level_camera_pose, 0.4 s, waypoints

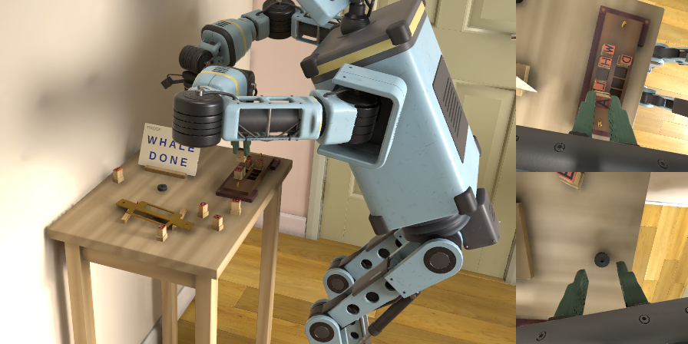R -135 803 1766, 0 100 1, 2 -1 100, 39. L -5 764 1578, 8 96 28, 95 1 -31, 18. Base. Camera 863, 2 46 89, 100 -5 0
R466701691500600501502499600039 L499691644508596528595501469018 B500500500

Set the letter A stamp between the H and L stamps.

L501698653509596528595501468013
